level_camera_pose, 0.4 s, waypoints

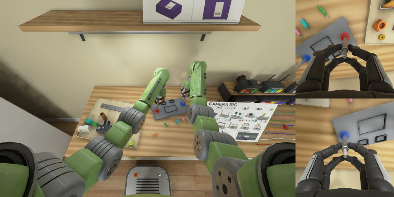R 306 643 540, -1 100 0, -100 -1 -7, 9, tips 18 -12 146, 18 13 146, -18 5 143, -18 -5 143. L 80 643 472, 1 100 -1, -97 1 24, 9, tips 18 12 145, 18 -13 146, -18 -5 142, -18 5 142. Base. Head 0 52. Camera 1622, 0 79 61, 100 0 0
R576661385499600500400499493009t500500500i500500500m500500500r500500500 L520661368501600499403501524009t500500500i500500500m500500500r500500500 B500500500 E500500

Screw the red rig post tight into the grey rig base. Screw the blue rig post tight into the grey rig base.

R580660384499600501433499574000t500524487i500466481m500475485r500525485 L523660366500600499459501591000t500472482i500543470m500532477r500468477
